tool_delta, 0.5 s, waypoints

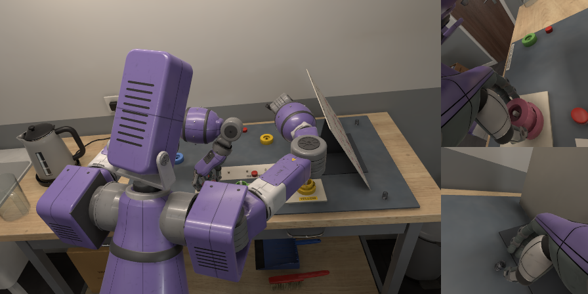R 224 788 1068, 1 100 0, 84 -1 54, 24, tips 15 27 124, 24 66 125, 6 66 125, -10 40 66. L -136 783 850, 0 100 0, 91 0 42, 46, tips 14 -16 124, 24 -77 125, 6 -78 125, -10 -43 56. Base. Camera 855, -7 59 80, 99 12 0

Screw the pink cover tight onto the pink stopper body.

R499500498500500500499t500500500i500499500m500500500r500500500 L498499501500501518507t500504500i500496500m500496500r500501500 B500500500
